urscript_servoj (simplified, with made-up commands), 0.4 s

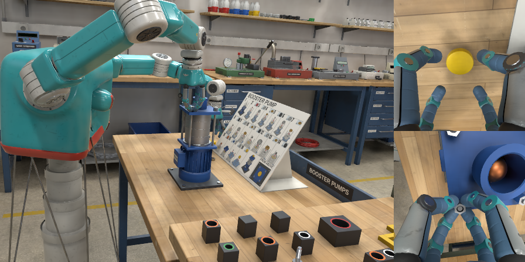R joints 123 51 -96 103 121 -70 101, 432 -85 268, 6 13 -99, 85 -52 -2, 7, tips 0 -11 122, 11 0 123, 0 10 123, -10 0 122. L joints 79 61 -83 76 -85 75 -1, 552 360 54, 0 0 -100, 86 -52 0, 60, tips 0 37 123, 37 0 123, 0 -36 123, -36 0 123. Torso joints 348. Base. Camera 387 -1174 498, 6 96 -27, 100 -4 7
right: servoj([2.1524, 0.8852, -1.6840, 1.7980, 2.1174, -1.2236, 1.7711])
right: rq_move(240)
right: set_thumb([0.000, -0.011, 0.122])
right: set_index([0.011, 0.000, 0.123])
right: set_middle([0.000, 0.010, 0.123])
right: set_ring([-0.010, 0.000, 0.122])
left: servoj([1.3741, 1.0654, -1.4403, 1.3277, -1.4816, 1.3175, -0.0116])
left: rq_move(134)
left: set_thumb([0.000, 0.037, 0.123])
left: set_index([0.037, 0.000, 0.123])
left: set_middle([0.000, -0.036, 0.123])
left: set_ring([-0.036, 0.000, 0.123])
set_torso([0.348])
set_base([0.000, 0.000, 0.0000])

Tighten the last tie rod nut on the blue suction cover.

right: servoj([2.1404, 0.9090, -1.6668, 1.8190, 2.0955, -1.2041, 1.7862])
right: rq_move(233)
right: set_thumb([0.000, -0.013, 0.122])
right: set_index([0.014, 0.000, 0.123])
right: set_middle([0.000, 0.013, 0.123])
right: set_ring([-0.013, 0.000, 0.122])
left: servoj([1.3726, 1.0635, -1.4408, 1.3253, -1.4819, 1.3162, -0.0126])
left: set_thumb([0.000, 0.036, 0.123])
set_base([0.000, 0.000, -0.0002])
